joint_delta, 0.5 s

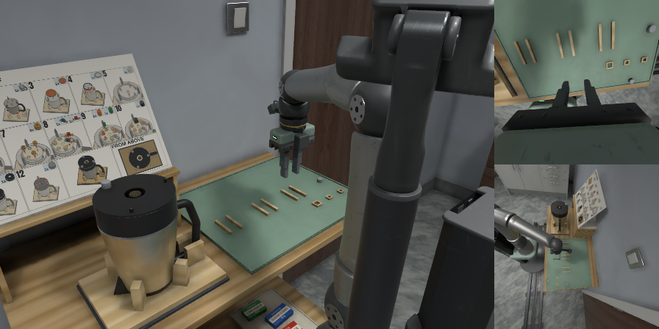R joints 9 -3 -16 109 0 74 -21, 381 -156 154, 1 1 -100, -6 -100 -1, 29. Torso joints 309. Base. Camera -242 484 620, 70 -56 -45, -62 -78 0

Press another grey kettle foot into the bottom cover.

R609566389509521432239500
